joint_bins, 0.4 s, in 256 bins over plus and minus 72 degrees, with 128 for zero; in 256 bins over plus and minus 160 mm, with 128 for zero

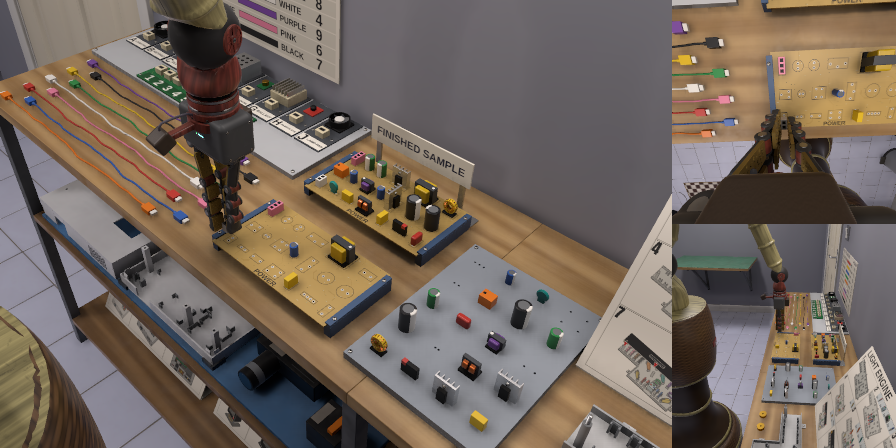R joints -10 20 38 98 0 24 17, 522 90 51, 0 0 -100, -11 -99 0, 9. Torso joints 261. Camera 45 -475 668, 60 46 -65, 62 -78 1

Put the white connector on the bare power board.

128 129 129 127 128 127 128 0 128
